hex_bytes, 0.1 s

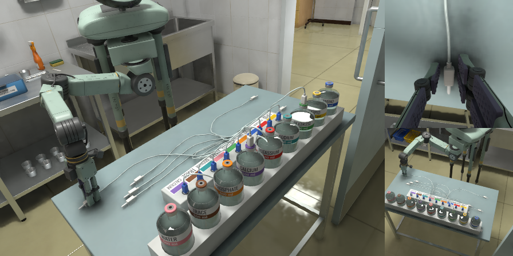R -416 645 665, -5 100 -7, 83 0 -56, 26. Base. Camera 666, -6 53 84, 99 12 0

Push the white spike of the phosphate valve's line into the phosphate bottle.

800800800800800800FFF800800800
